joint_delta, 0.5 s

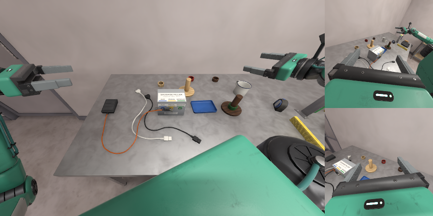R joints 88 134 -78 129 -48 24 -46, 372 -571 323, 96 15 -22, 19 -96 19, 110. L joints 45 26 -7 117 -79 80 -12, 518 117 351, 11 -98 -18, -98 -14 13, 110. Torso joints 606. Camera 124 -33 535, 61 -27 -75, -40 -91 0

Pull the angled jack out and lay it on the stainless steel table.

R509501484503493496496500 L489500502503499500493500 T552
